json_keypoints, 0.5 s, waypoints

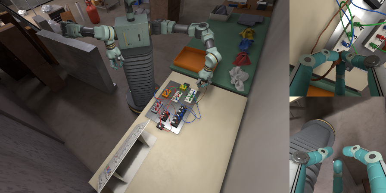R 436 -120 354, 0 0 -100, 0 -100 0, 23, tips 0 -19 146, 17 9 147, -17 10 147. L 546 475 166, 4 -10 -99, 41 -91 11, 9, tips 0 15 146, 11 0 143, -12 0 143. Base. Camera 1173 82 947, -60 -4 -80, 7 99 -10
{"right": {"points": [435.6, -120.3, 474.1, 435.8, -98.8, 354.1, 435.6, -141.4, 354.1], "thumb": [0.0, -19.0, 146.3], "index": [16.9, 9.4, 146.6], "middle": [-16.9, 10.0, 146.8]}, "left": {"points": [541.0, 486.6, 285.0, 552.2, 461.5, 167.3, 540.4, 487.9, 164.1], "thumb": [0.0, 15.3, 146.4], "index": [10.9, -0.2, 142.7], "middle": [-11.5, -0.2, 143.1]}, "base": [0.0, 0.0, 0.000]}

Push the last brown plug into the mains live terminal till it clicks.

{"right": {"points": [435.6, -120.2, 474.1, 435.8, -98.7, 354.1, 435.7, -141.4, 354.0], "index": [17.0, 9.4, 146.5], "middle": [-16.6, 9.8, 146.7]}, "left": {"points": [514.3, 421.9, 250.6, 513.9, 452.5, 134.2, 513.4, 471.4, 140.9], "thumb": [0.0, 14.1, 145.8], "index": [-5.9, 2.7, 133.4], "middle": [4.3, 2.3, 134.5]}, "base": [-0.2, 0.0, 0.000]}
